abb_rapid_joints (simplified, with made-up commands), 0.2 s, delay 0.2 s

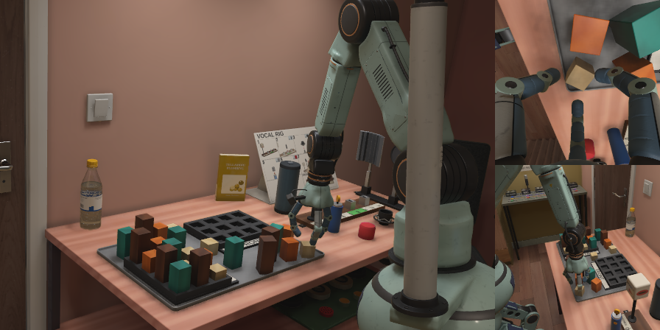R joints 29 29 126 16 17 3, 309 -191 67, 0 0 -100, 68 -73 0, 51, tips 0 -34 147, 29 17 147, -29 17 147. Torso joints 241. Base. Camera -327 1061 646, 55 -79 -28, -80 -59 11
MoveAbsJ [29.0,29.1,126.3,16.2,16.7,2.7], v10, fine, tool0;
g_MoveTo 51.1;
Set_thumb [0.0,-33.6,146.6];
Set_index [28.9,16.9,146.6];
Set_middle [-28.9,16.9,146.6];
Set_torso [240.5];
Set_base [0.0,0.0,0.0];

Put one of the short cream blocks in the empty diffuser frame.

MoveAbsJ [28.6,33.1,125.6,19.8,13.5,-0.7], v80, fine, tool0;
g_MoveTo 42.9;
Set_thumb [0.0,-28.6,146.6];
Set_index [26.2,15.5,146.5];
Set_middle [-26.2,15.5,146.5];
